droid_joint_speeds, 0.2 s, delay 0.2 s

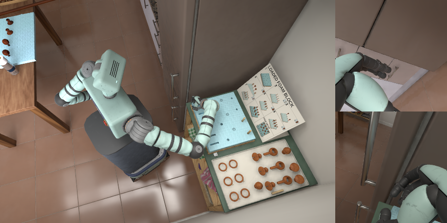R joints 45 57 -43 93 130 -78 -2, 435 -167 935, -40 22 -89, 48 88 0, 12, tips 14 22 90, 14 57 92, 5 36 62. L joints -57 17 0 109 6 0 -6, 81 387 691, 18 28 -94, -98 7 -16, 81, tips 13 10 103, 18 -89 104, 3 -90 105. Torso joints 286. Base. Camera -30 -620 2216, 22 36 -91, 82 -58 -3

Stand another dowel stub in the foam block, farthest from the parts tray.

[0.01, 0.00, -0.01, 0.05, -0.04, 0.03, 0.05, 0.85, 0.000, 0.000, 0.000, 0.000, 0.000, 0.000, 0.000, 0.000, 0.000, 0.01, 0.04, 0.00, -0.04, 0.01, 0.04, 0.01, 0.00, 0.000, 0.000, 0.000, 0.000, 0.000, 0.000, 0.000, 0.000, 0.000, 0.000, 0.001, -0.002, 0.00]
